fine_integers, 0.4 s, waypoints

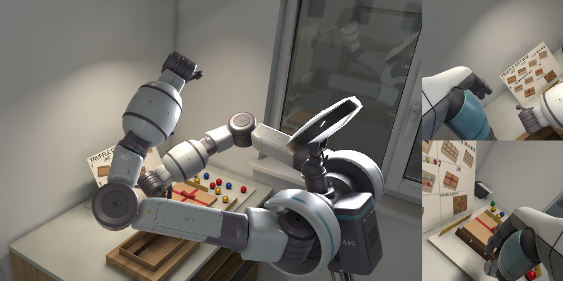R 764 -9 959, 7 -24 -97, 33 -91 25, 12, tips 22 42 153, 33 74 155, 9 74 154. L 620 192 1436, 0 0 -100, -100 0 0, 119, tips 21 14 152, 30 -130 154, 6 -130 154. Base. Camera -295 1077 1971, 55 -72 -42, -77 -63 7
76411,-872,95852,28428,4954,377,1194,2159,4190,15316,3338,7413,15493,923,7436,15431,61979,19180,143568,-22201,22212,20,11900,2147,1365,15190,2991,-12959,15360,582,-13010,15449,0,0,0

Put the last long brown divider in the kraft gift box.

79794,-7024,93189,28495,2068,272,1175,2175,4198,15317,3335,7407,15494,924,7428,15434,62014,19165,143491,-22206,22218,31,11900,2147,1365,15190,2991,-12959,15360,582,-13010,15449,-4,-3,2
